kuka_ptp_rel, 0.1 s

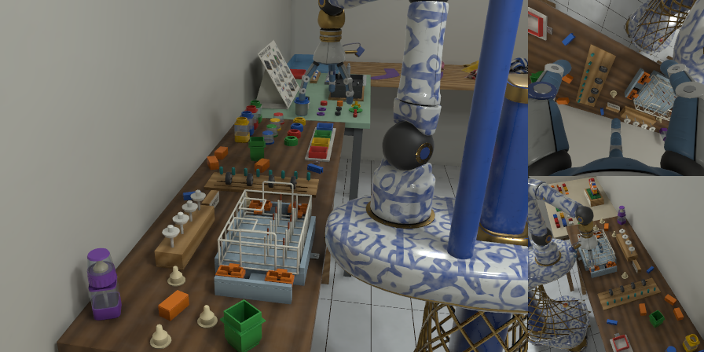R joints -42 -8 -88 105 -8 75 -132, 278 -285 327, 0 0 -100, 4 100 0, 135, tips 0 -76 147, 65 38 147, -65 38 147. Torso joints 583. Base. Camera 122 1087 686, 22 -89 -41, -97 -24 -1

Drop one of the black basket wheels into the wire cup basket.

PTP_REL {A1 -5.62, A2 -0.66, A3 -4.98, A4 0.33, A5 -0.68, A6 -0.95, A7 3.74}
GRIP(117.5)
SET_thumb({thumb_x 0.0, thumb_y 2.4, thumb_z -0.8})
SET_index({index_x -2.9, index_y -1.3, index_z -0.8})
SET_middle({middle_x 2.9, middle_y -1.2, middle_z -0.8})
